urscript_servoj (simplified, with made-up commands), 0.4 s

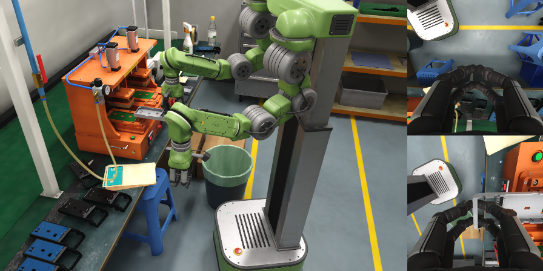R joints -11 -37 96 51 56 -143 88, 434 -127 195, 0 0 -100, 94 -34 0, 1, tips 18 -8 145, 18 9 146, -18 9 146, -18 -8 145. L joints 23 -27 88 56 69 -158 -64, 431 343 217, 0 0 -100, 34 94 0, 0, tips 18 8 146, 18 -5 146, -18 -6 146, -18 7 146. Torso joints 728. Base. Camera 475 1178 1010, -11 -80 -58, -99 12 2
right: servoj([-0.1955, -0.6499, 1.6794, 0.8976, 0.9834, -2.4979, 1.5292])
right: rq_move(252)
right: set_thumb([0.018, -0.008, 0.145])
right: set_index([0.018, 0.009, 0.146])
right: set_middle([-0.018, 0.009, 0.146])
right: set_ring([-0.018, -0.008, 0.145])
left: servoj([0.3955, -0.4695, 1.5289, 0.9801, 1.2060, -2.7619, -1.1114])
left: rq_move(255)
left: set_thumb([0.018, 0.008, 0.146])
left: set_index([0.018, -0.005, 0.146])
left: set_middle([-0.018, -0.006, 0.146])
left: set_ring([-0.018, 0.007, 0.146])
set_torso([0.728])
set_base([0.000, 0.000, 0.0000])

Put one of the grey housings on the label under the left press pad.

right: servoj([-0.1707, -0.5292, 1.5901, 0.8813, 0.9867, -2.5079, 1.5109])
right: rq_move(255)
right: set_thumb([0.018, 0.013, 0.134])
right: set_index([0.018, -0.025, 0.123])
right: set_middle([-0.018, -0.025, 0.124])
right: set_ring([-0.018, 0.024, 0.125])
left: servoj([0.3950, -0.4779, 1.5623, 0.9509, 1.1947, -2.7496, -1.1220])
left: set_thumb([0.018, 0.006, 0.144])
left: set_index([0.018, -0.001, 0.145])
left: set_middle([-0.018, -0.004, 0.145])
left: set_ring([-0.018, 0.003, 0.144])
set_torso([0.724])
set_base([0.000, 0.000, 0.0001])
